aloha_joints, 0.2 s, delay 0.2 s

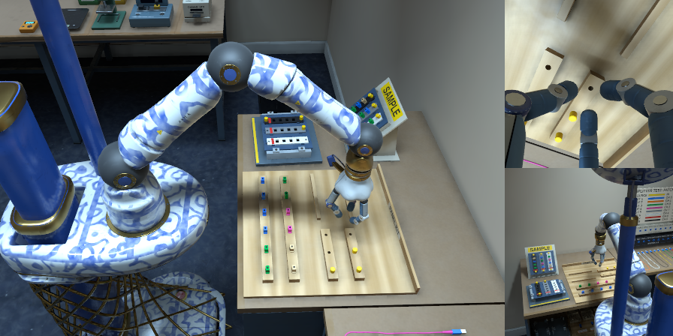R joints -13 43 -20 85 17 55 -12, 594 1 91, 0 0 -100, 100 1 0, 26, tips 0 -21 146, 18 10 146, -18 11 146. Torso joints 536. Base. Camera 349 -694 962, 0 70 -71, 100 -1 -1
[-0.234, 0.754, -0.352, 1.476, 0.291, 0.963, -0.208, 0.18, 0.000, -0.021, 0.146, 0.018, 0.010, 0.146, -0.018, 0.011, 0.146, 0.536, 0.000, 0.000, 0.000]

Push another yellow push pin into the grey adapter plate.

[-0.091, 0.831, -0.337, 1.397, 0.299, 0.960, -0.324, 0.18, 0.000, -0.020, 0.146, 0.018, 0.010, 0.146, -0.018, 0.010, 0.146, 0.535, 0.000, 0.000, 0.000]
